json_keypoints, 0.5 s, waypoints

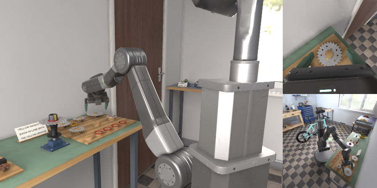R 765 152 58, 58 1 -81, 0 -100 0, 110. Base. Camera -481 353 381, 91 -37 -19, -37 -93 0
{"arm": {"points": [695.2, 151.8, 155.3, 764.6, 217.3, 57.9, 765.2, 87.6, 57.4]}, "base": [0.0, 0.0, 0.000]}

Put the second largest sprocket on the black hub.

{"arm": {"points": [701.1, 154.5, 131.1, 770.4, 220.0, 33.6, 771.0, 90.3, 33.1]}}
